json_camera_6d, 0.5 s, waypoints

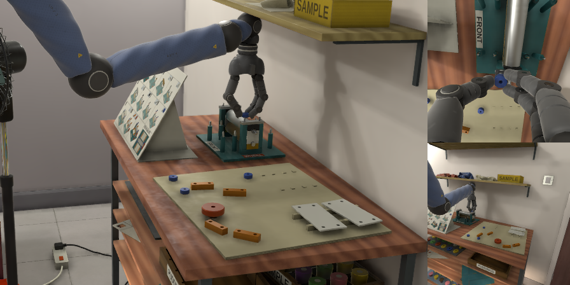R 95 -98 2142, -4 95 30, 94 -7 33, 14, tips 0 -18 176, 15 18 178, -15 19 178. Base. Camera 1464, 4 -95 -30
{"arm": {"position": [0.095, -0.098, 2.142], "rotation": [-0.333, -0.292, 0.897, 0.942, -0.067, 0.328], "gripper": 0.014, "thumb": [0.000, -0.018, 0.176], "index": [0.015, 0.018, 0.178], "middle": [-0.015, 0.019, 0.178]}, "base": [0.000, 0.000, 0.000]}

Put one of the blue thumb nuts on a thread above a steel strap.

{"arm": {"position": [0.093, -0.094, 2.147], "rotation": [-0.324, -0.293, 0.899, 0.945, -0.062, 0.320], "gripper": 0.000, "thumb": [0.000, -0.013, 0.174], "index": [0.015, 0.013, 0.176], "middle": [-0.015, 0.015, 0.177]}, "base": [0.000, 0.000, 0.000]}
